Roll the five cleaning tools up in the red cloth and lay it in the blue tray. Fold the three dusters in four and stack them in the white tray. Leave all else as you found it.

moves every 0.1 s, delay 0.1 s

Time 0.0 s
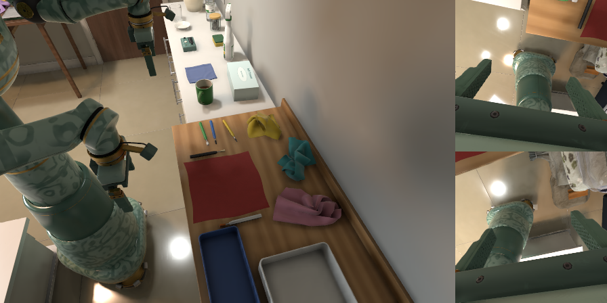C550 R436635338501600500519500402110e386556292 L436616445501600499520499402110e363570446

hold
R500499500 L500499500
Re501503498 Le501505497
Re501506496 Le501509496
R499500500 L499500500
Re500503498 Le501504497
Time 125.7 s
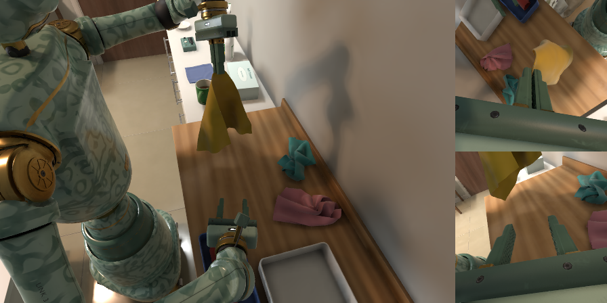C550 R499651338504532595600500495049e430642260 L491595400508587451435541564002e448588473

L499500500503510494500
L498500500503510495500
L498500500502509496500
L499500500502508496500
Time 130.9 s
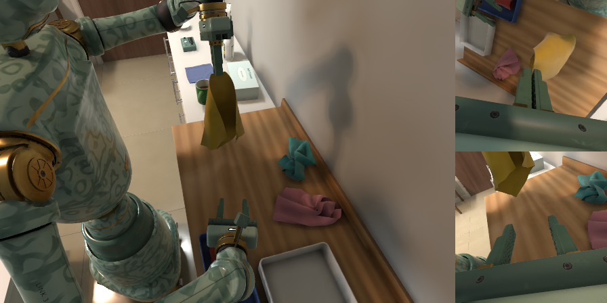C550 R499651338504532595600500495049e430642260 L490596400508590457467543584002e450589471

hold
hold
hold
hold
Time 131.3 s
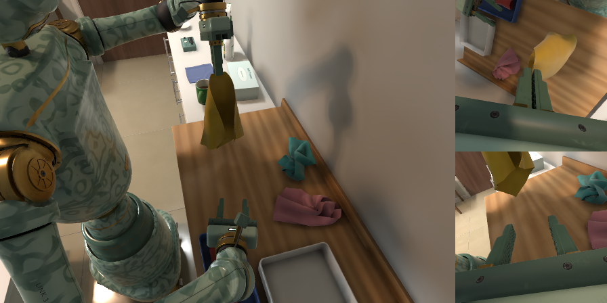C550 R499651338504532595600500495049e430642260 L490596400508590457467543584002e450589471

hold
hold
hold
hold
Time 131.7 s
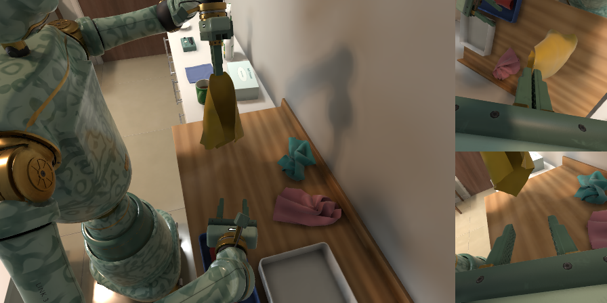C550 R499651338504532595600500495049e430642260 L490596400508590457467543584002e450589471

hold
hold
hold
hold
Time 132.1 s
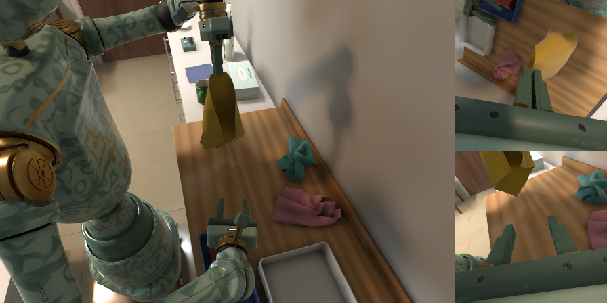C550 R499651338504532595600500495049e430642260 L490596400508590457467543584002e450589471

hold
hold
hold
hold
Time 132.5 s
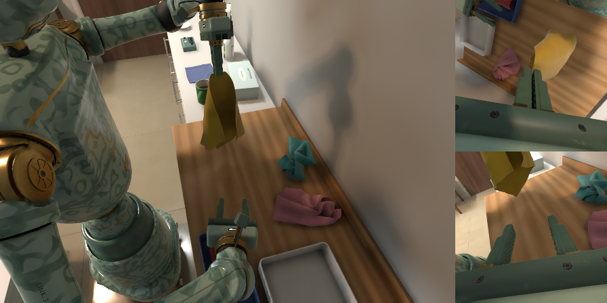C550 R499651338504532595600500495049e430642260 L490596400508590457467543584002e450589471

hold
hold
hold
hold
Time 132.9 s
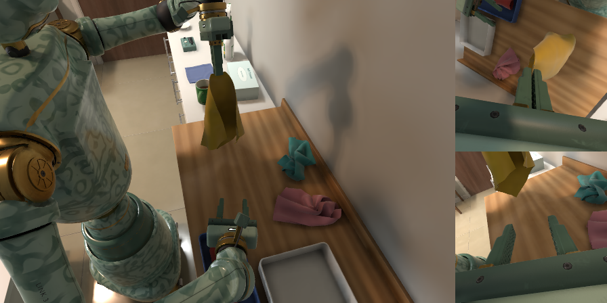C550 R499651338504532595600500495049e430642260 L490596400508590457467543584002e450589471

hold
hold
hold
hold
hold
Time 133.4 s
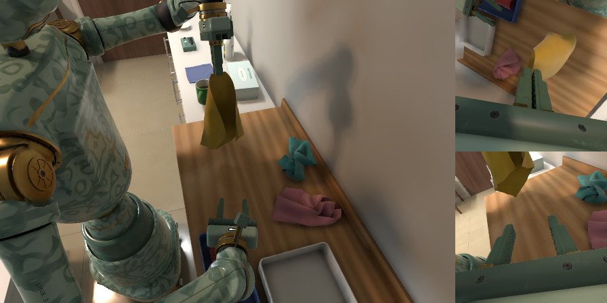C550 R499651338504532595600500495049e430642260 L490596400508590457467543584002e450589471

hold
hold
hold
hold
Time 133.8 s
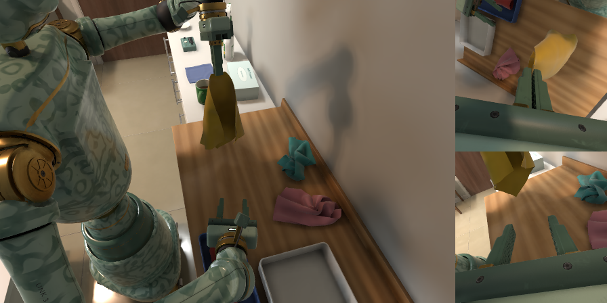C550 R499651338504532595600500495049e430642260 L490596400508590457467543584002e450589471

hold
hold
hold
hold
R499495516502501500500
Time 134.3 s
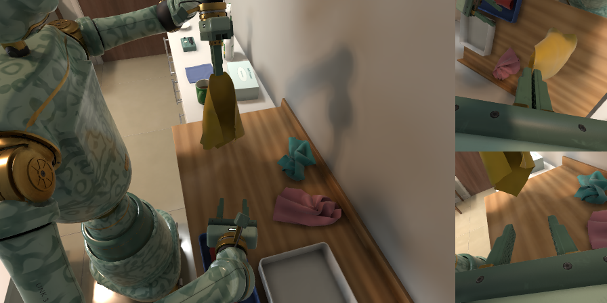C550 R499651338504532595600500495049e430642260 L490596400508590457467543584002e450589471

R499492533504501499496
R499491538505501499500
R499491536505502500500
R499492533506502499500
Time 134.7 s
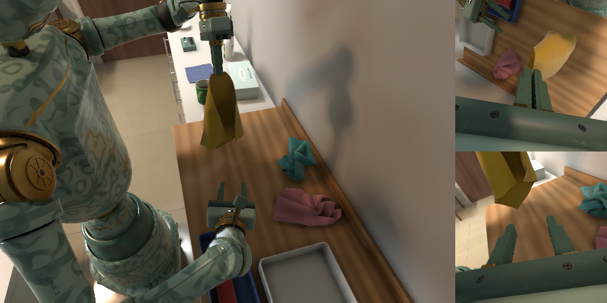C550 R499648351506526596600500494045e432646266 L490596400508590458467543584002e450589471

R499493532506502499497
R500494530505502499500
R501495528505502499497
R501496526505502500500
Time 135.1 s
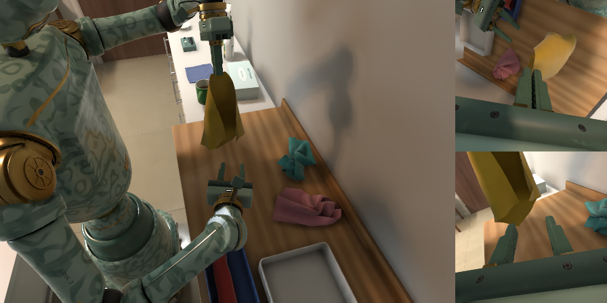C550 R500645365509518598600499491039e433652274 L490596400508590458467543584002e450589471

R500497525505502500500
R501499523
R501501521
R501501520
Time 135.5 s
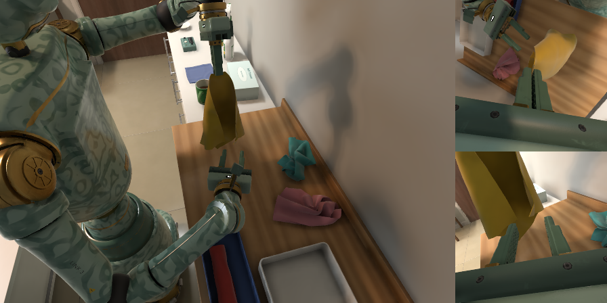C550 R500645377511513599599500489039e435656284 L490596400508590458467543584002e450589471

R501502519
R501502516
R501502513
R501501510
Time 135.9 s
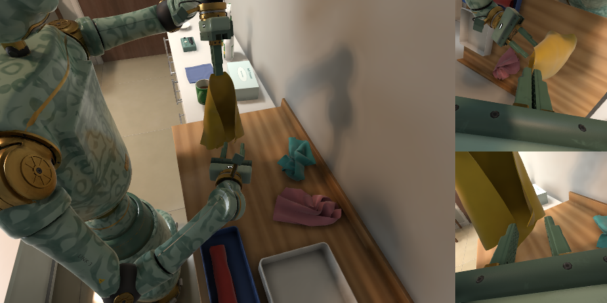C550 R501646383510513599599500489039e437657289 L490596400508590458467543584002e450589471

R500501509
R500500507
R500500505
hold
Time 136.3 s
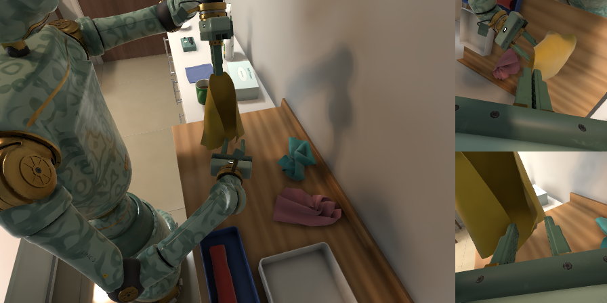C550 R501646387511513599599500489039e438658292 L490596400508590457467543584002e450589471

hold
hold
hold
hold
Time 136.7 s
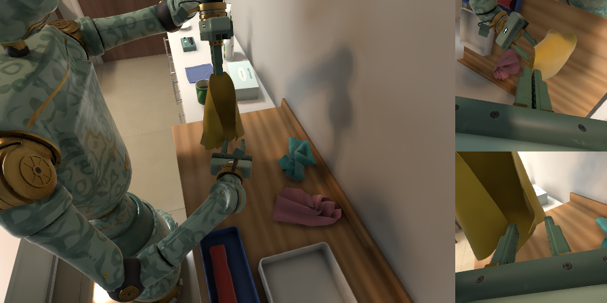C550 R501646387511513599599500489039e438658292 L490596400508590457467543584002e450589471

hold
hold
R500499500500500500483
hold
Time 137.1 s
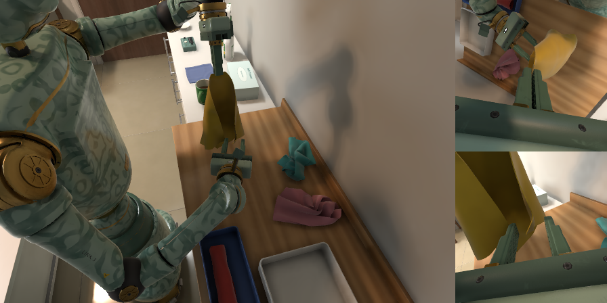C550 R501646387511513599599500489037e438658292 L490596400508590457467543584002e450589471

hold
R499500500500500500487
hold
R499499500500500500495
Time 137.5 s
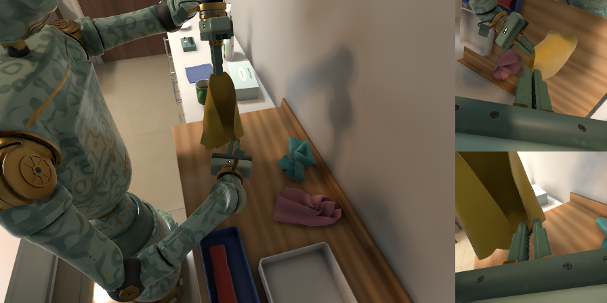C550 R501646387511513599599500489008e439658292 L490596400508590457467543584002e450589471

hold
hold
R500500500
hold
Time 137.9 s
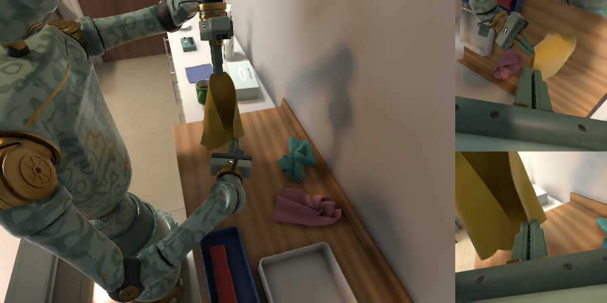C550 R501646387511513599599500489002e439658292 L490596400508590457467543584002e450589471

hold
hold
hold
hold
hold
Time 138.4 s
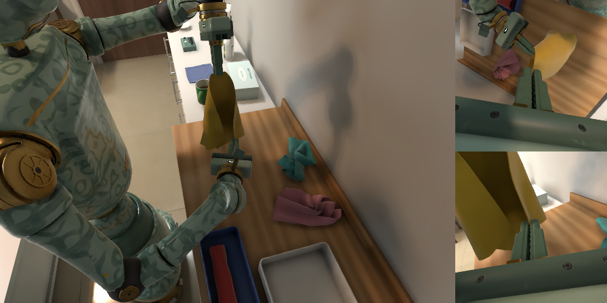C550 R502646387511513599599500489002e439658292 L490596400508590457467543584002e450589471

hold
R500498498499500499500 L499501501500502498500
R500496497498499499500 L500502502500505497500
R501495497497499500500 L501503502500506496500
R501496497496499500500 L501503502501507495500
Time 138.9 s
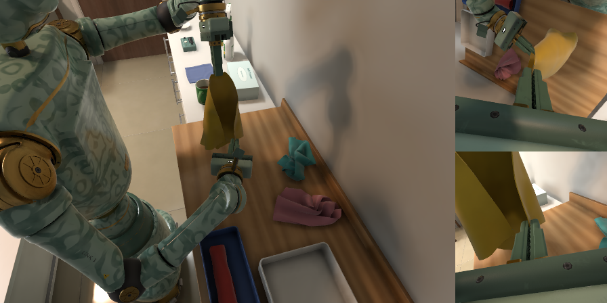C550 R502645387510514598599499490002e439657291 L490597401509590457471543585002e450590471

R501496496496499499500 L501504503501507495500
R501494495496499499500 L501504503501508495500
R502493495495498499500 L501504503501509494500
R502494495495498500500 L501505503501509494500
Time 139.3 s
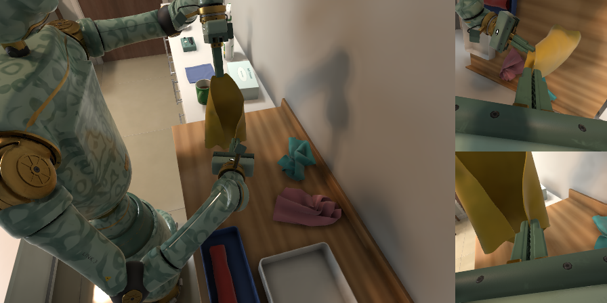C550 R502643385509520598600498491002e443654289 L491598402511590457484544588002e449593471

R502493495495498500500 L502505504501510494500
R501492494494498499500 L502506505501511493500
R502491494493498499500 L502506505501512492500
R503491493492498499500 L502507505501513491500
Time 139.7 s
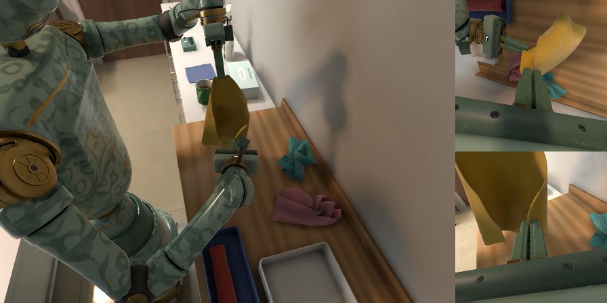C550 R503641383507528596600497494002e448650286 L492601404513589457502544590002e449598471

R502490492492498499500 L503508505501514490500
R503490492492498499500 L503508505501515490500
R503490492492498499500e513486497 L503508505502515490500
R503490491491498499500 L503508505502516490500e498520494
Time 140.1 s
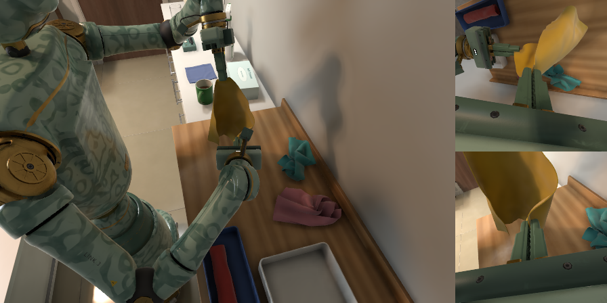C550 R505637379505539592600495497002e454643282 L494604406517587454527540587002e448605471

R503489491491497499500 L503509506502516490500
R503489491491497499500 L503509506502516489500
R503489492491497499500 L502509506501516489500
R503489492491498499500 L502508506501516490500e495513501
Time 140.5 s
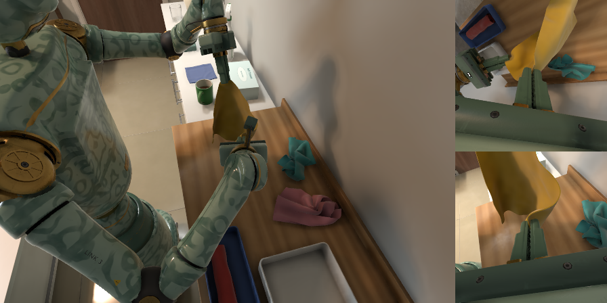C550 R506632375502551586600493502002e460635281 L495608409520586453554531578002e447614469

R503489492492498499500 L503508506502515490500e495511501
R502490492492497499500 L503508505501515490500e496513497
R502490493492497499500 L502508505501514491500e495512498
R502491493493498499500 L502508505501513491500e495509501
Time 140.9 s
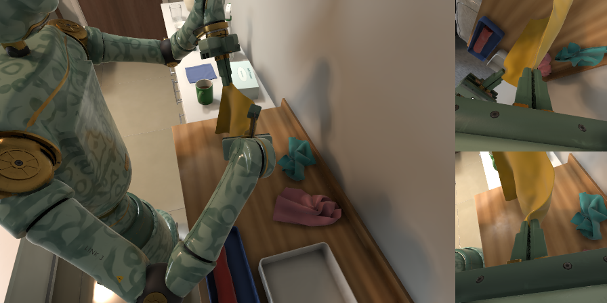C550 R507628372500562578600492506002e465627280 L497612411521583449575520563002e445620468

R503491493493499499500 L502506505501512491500
R502492493493498499500 L502506504501512492500
R502492494494498499500 L502506503501511493500
R502493495495499499500 L502505503501510494500
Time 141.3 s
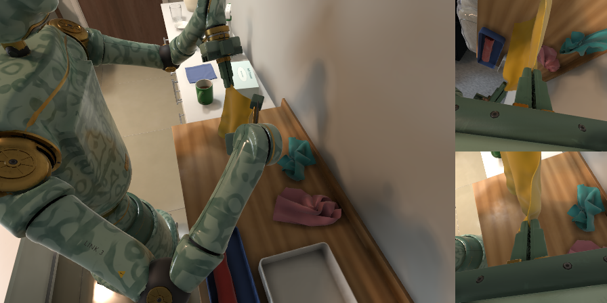C550 R509624369499570571599492510002e469620280 L498616414522581446587508548002e443624467

R501494496495499499500 L501504504501508494500
R501495496495498499500 L501504503501508495500
R501495496496499500500 L501504503501507495500
R500495496497499500500 L501504503501506496500
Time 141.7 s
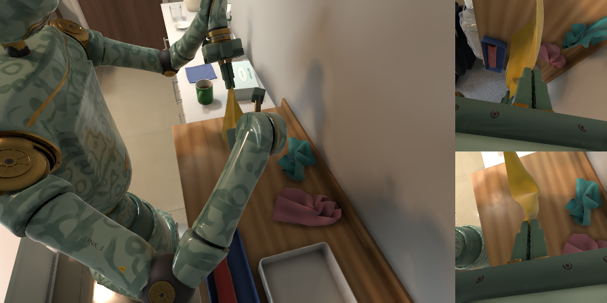C550 R510622367498576565599491512002e472615280 L499618415522580444594499535002e442627466

R501495496497499499500 L501503502501506496500
R501495497497499499500 L500502502501506496500
L500501501
R499499500499500500500 L500500500500501499500
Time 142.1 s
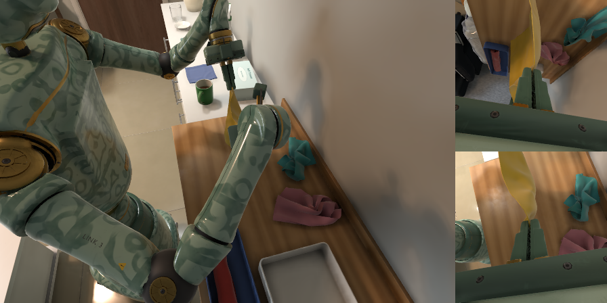C550 R510620365498579562599491514002e473612281 L500619416522580443596493527002e441629464

hold
hold
hold
hold
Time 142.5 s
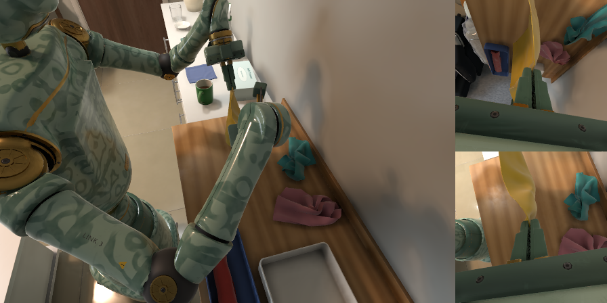C550 R510620365498579561599492514002e473611281 L500620416522579443596492526002e441630464

L499499500
hold
hold
hold
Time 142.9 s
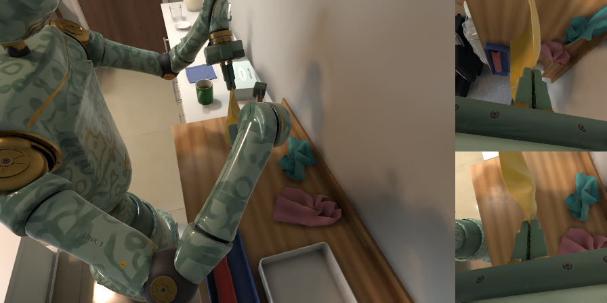C550 R510620365498579561599492514002e473611281 L500620416522579443596492526002e441630464

hold
hold
hold
hold
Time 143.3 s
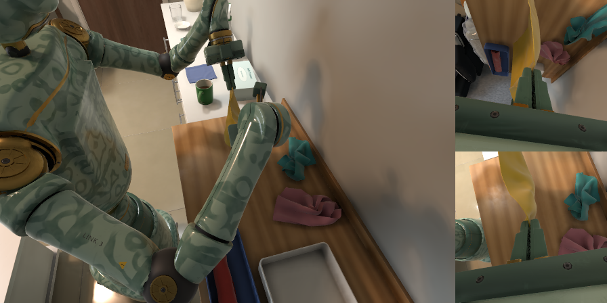C550 R510620365498579561599492514002e473611281 L500619416522579443596492526002e441630464

hold
hold
hold
hold
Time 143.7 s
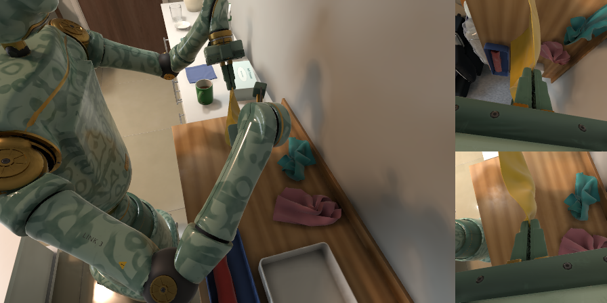C550 R510620365498579561599492514002e473611281 L500619416522579443596492526002e441630464

hold
hold
hold
hold
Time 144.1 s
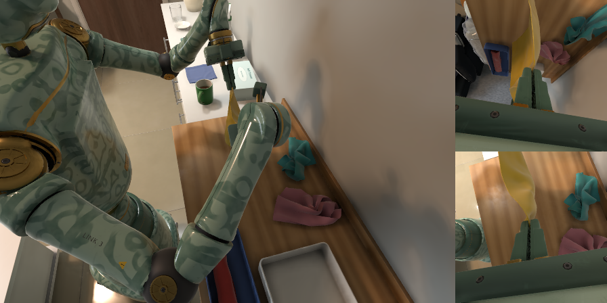C550 R510620365498579561599492514002e473611281 L500620416522579443596492526002e441630464

hold
hold
hold
hold
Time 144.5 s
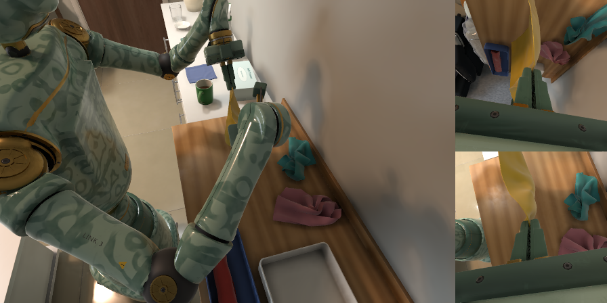C550 R510620365498579561599492514002e473611281 L500620416522579443596492526002e441630464

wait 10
R500500499 L499499501
R500500498 L499499502
R500499497 L498499503
R500499497 L498500503
R500499497 L499500503
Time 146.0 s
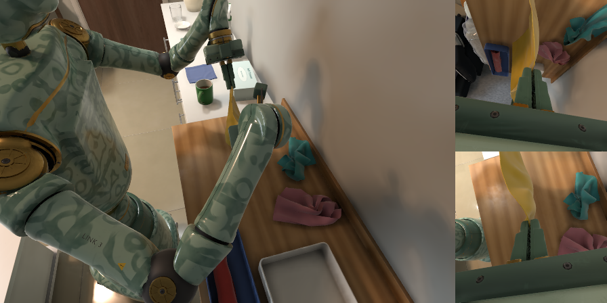C550 R510620364498579561599492514002e473611280 L499619417522579443596492526002e441629465

R500500497 L499500503
R500500497 L499499503
R500500497 L499499502
R500499497 L499499502
